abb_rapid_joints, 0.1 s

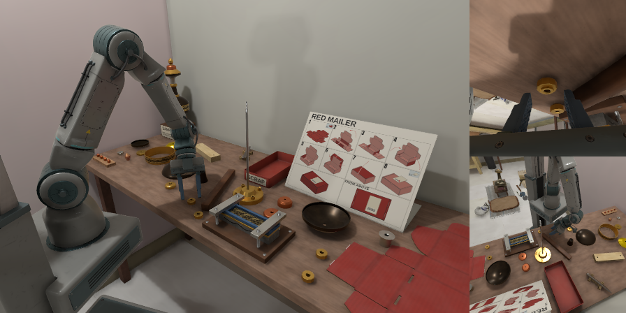R joints 47 26 23 127 -45 63 -22, 291 -246 30, -52 -30 -80, 51 -86 -1, 44. Torso joints 376. Base. Camera -450 -653 528, 87 29 -40, 31 -95 -3
MoveAbsJ [46.8,26.0,22.8,127.1,-44.8,63.1,-21.8], vmax, fine, tool0;
g_MoveTo 43.6;
Set_torso [375.5];
Set_base [0.0,0.0,0.0];

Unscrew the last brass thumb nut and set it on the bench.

MoveAbsJ [41.8,30.9,20.9,125.4,-48.3,69.2,-16.5], vmax, fine, tool0;
